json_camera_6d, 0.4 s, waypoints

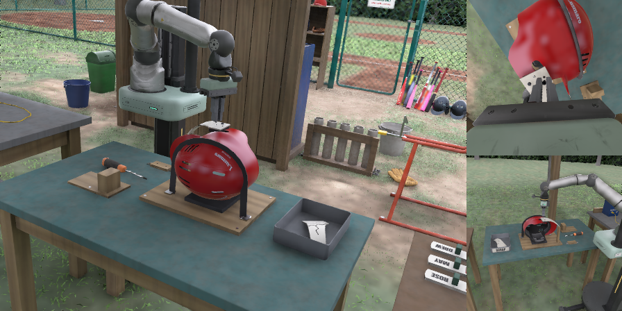R -51 -120 1341, -7 93 37, -75 19 -63, 8. Base. Camera 656, 8 -93 -37
{"arm": {"position": [-0.051, -0.120, 1.341], "rotation": [0.659, 0.321, -0.680, -0.748, 0.192, -0.635], "gripper": 0.008}, "base": [0.000, 0.000, 0.000]}

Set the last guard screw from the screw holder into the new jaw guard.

{"arm": {"position": [-0.050, -0.109, 1.345], "rotation": [0.659, 0.321, -0.680, -0.748, 0.192, -0.635], "gripper": 0.000}, "base": [0.000, 0.000, 0.000]}
